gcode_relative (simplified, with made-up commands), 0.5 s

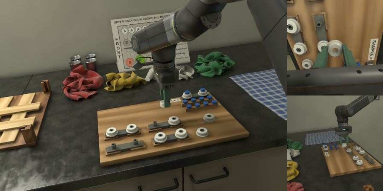R 621 295 959, 0 0 -100, 97 22 0, 32. Base. Camera -99 319 1375, 88 6 -48, 3 -100 -8

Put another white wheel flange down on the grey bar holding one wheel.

G91 G1 X-38.5 Y29.3 Z8.7 A0.0 B0.0 C0.0 S0.9
